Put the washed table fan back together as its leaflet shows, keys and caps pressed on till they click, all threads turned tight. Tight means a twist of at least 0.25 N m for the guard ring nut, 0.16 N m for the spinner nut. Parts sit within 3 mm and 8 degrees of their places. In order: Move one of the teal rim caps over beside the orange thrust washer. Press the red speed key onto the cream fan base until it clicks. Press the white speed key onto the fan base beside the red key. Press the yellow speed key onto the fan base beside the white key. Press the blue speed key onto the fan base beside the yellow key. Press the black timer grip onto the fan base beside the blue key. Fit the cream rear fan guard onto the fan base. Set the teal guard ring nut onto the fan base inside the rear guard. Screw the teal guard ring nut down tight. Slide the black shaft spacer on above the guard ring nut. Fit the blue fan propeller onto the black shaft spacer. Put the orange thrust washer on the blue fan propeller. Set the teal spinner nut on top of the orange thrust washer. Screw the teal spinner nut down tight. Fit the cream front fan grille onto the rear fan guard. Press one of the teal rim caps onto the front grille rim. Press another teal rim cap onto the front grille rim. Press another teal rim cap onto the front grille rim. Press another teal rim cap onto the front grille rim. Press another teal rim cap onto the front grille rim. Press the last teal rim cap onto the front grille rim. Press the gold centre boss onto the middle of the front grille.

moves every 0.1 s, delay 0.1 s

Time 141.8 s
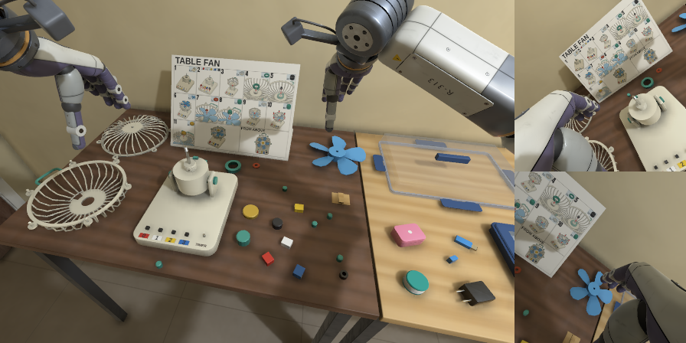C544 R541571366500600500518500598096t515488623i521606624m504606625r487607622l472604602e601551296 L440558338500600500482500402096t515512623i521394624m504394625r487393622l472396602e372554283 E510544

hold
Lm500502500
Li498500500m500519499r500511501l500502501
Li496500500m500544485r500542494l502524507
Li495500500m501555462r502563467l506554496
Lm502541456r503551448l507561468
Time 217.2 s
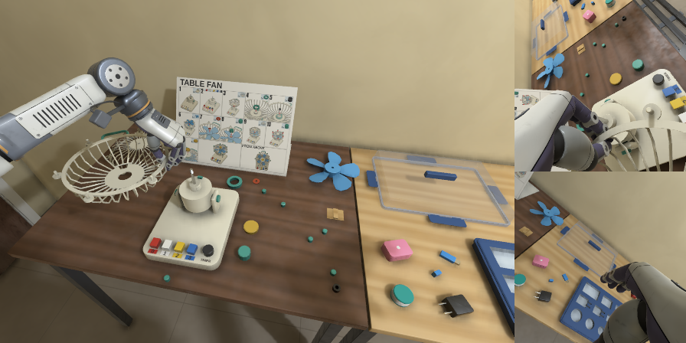C544 R623555264500600500518500598096t515488623i521606624m504606625r487607622l472604602e629556175 L450607366481598501402481507000t515459624i523451625m507449625r490457556l478458551e389566304 E510544

L552476480500519501500e524493521
L552477479500522500500e528491523
L552479479499525501500e534491525
L549486480499525501500e535496523
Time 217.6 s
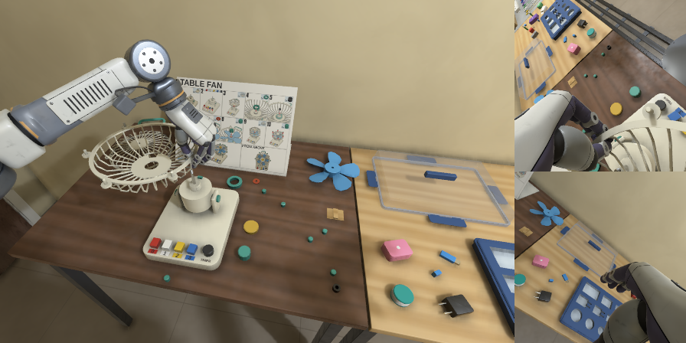C544 R623555264500600500518500598096t515488623i521606624m504606625r487607622l472604602e629556175 L472597357481598507409480536000t515459624i523451625m507449625r490457556l478458551e401563314 E510544

L543498483500520501500e530499518
L531512488500513500500
L516521494500508500500i499506498
L504520498
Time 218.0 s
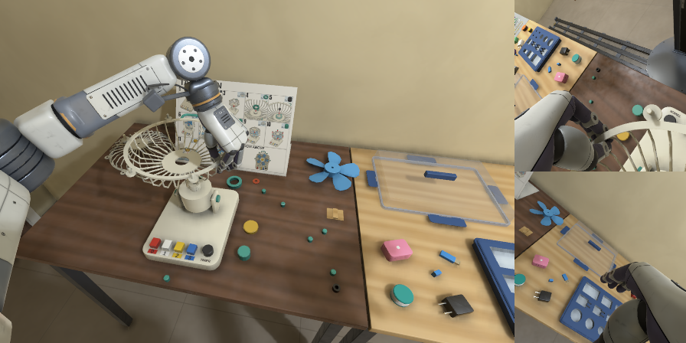C544 R623555264500600500518500598096t515488623i521606624m504606625r487607622l472604602e629556175 L484600352482598511419479554000t515459624i523451625m507449625r490457556l478458551e410564319 E510544

L499512500500502500500
hold
hold
hold
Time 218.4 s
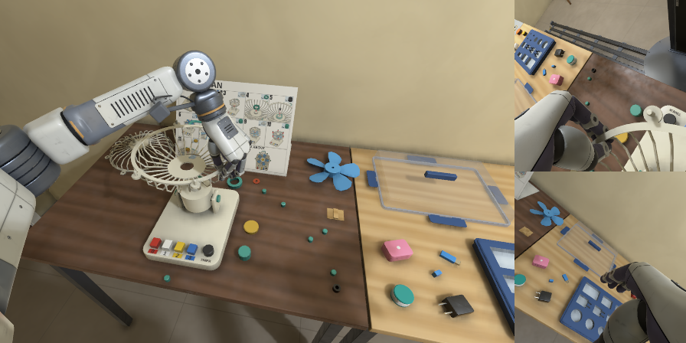C544 R623555264500600500518500598096t515488623i521606624m504606625r487607622l472604602e629556175 L484603352483598511420479556000t515460624i524452625m507449625r490457556l478458551e410566319 E510544

L500504501504501496500
L500509502507503493500
L499517502506503494500
L500521501
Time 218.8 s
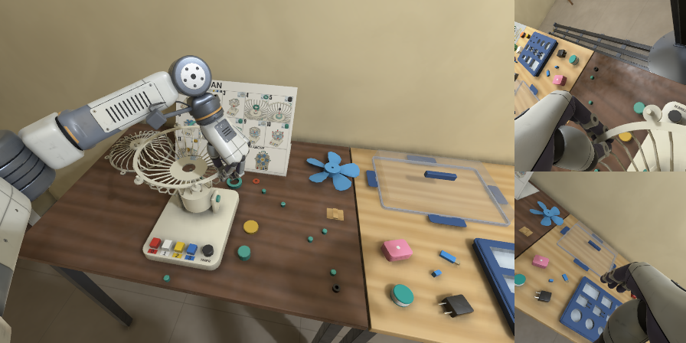C544 R623555264500600500518500598096t515488623i521606624m504606625r487607622l472604602e629556175 L485606353489598517420481557000t515460624i524452625m507449625r490457556l478458551e407568317 E510544

L500525500
L501526500
L500523499
L500517500
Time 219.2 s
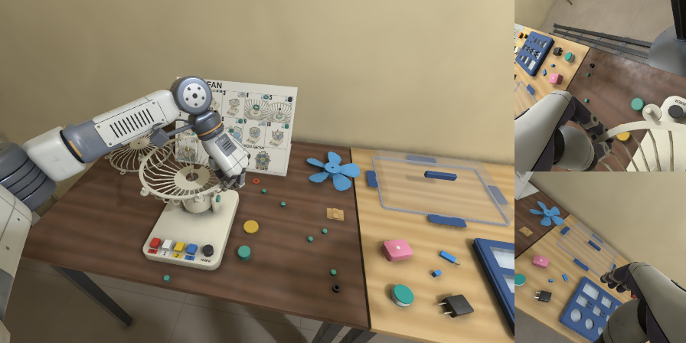C544 R623555264500600500518500598096t515488623i521606624m504606625r487607622l472604602e629556175 L485615353490598517420481557000t515460624i524452625m507449625r490457556l478458551e407572316 E510544

L500509500
L500504500
hold
hold
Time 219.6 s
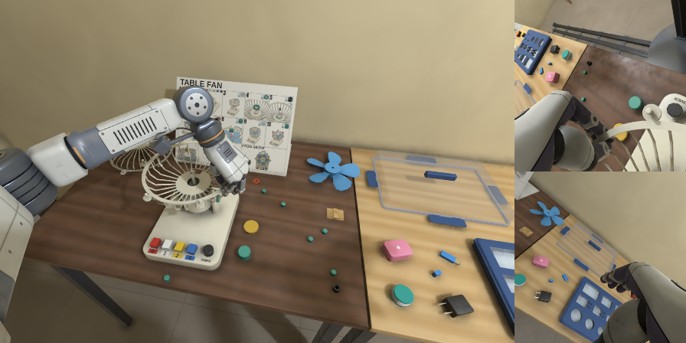C544 R623555264500600500518500598096t515488623i521606624m504606625r487607622l472604602e629556175 L485618353490598517420481557000t515460624i524452625m507449625r490457556l478458551e407574316 E510544

hold
L499503500501501500500
L499507500501503500500
L499510499
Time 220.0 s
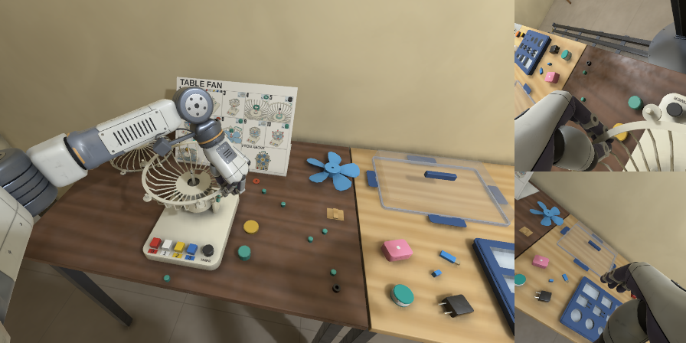C544 R623555264500600500518500598096t515488623i521606624m504606625r487607622l472604602e629556175 L484619353490598518421481558000t515460624i524452625m507449625r490457556l478458551e407574315 E510544

L500510499
L500510500t503490497m499505498
L500509500
hold
